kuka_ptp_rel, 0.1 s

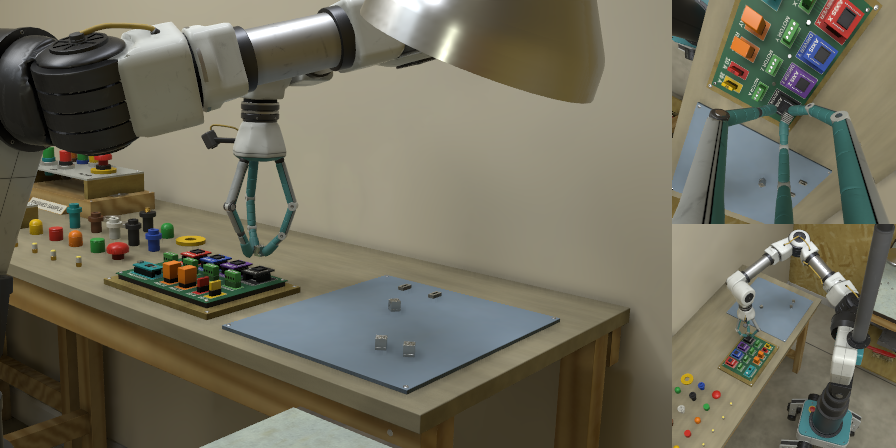R joints 114 43 -112 103 -78 79 -110, 497 -134 67, -3 0 -100, 97 -24 -3, 18, tips 0 -19 200, 12 7 200, -12 7 199. Torso joints 281. Base. Camera -681 -868 418, 87 44 -22, 45 -89 2

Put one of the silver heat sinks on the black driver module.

PTP_REL {A1 0.05, A2 -0.17, A3 -0.74, A4 0.06, A5 -0.10, A6 -0.72, A7 0.09}
GRIP(3.4)
